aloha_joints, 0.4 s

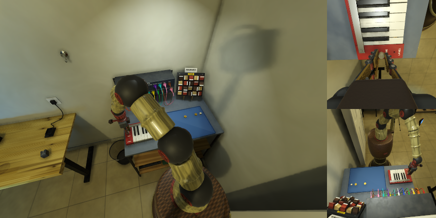R joints -11 34 21 91 1 34 119, 621 118 83, 0 0 -100, -95 31 0, 18. Torso joints 273. Base. Camera 44 151 960, 54 -36 -76, -55 -84 0
[-0.194, 0.594, 0.362, 1.594, 0.009, 0.589, 2.077, 0.14, 0.273, 0.000, 0.000, 0.000]

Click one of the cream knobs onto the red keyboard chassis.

[-0.200, 0.611, 0.366, 1.582, -0.009, 0.584, 2.097, 0.06, 0.273, 0.000, 0.000, 0.000]
